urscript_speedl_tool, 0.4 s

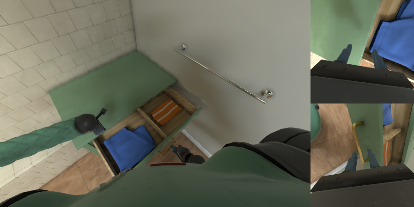R 123 835 198, -46 72 52, -48 -70 54, 32. L -335 684 302, -13 92 36, 66 35 -66, 60. Base. Camera 1607, 0 83 56, 100 0 0

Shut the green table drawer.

speedl(in_tool([0.013, -0.017, 0.018, 0.00, 0.00, 0.00]), a=5) # right
rq_move(181) # right
speedl(in_tool([-0.018, -0.015, 0.001, -0.02, -0.02, -0.01]), a=5) # left
rq_move(115) # left
set_base([0.000, 0.000, 0.000])
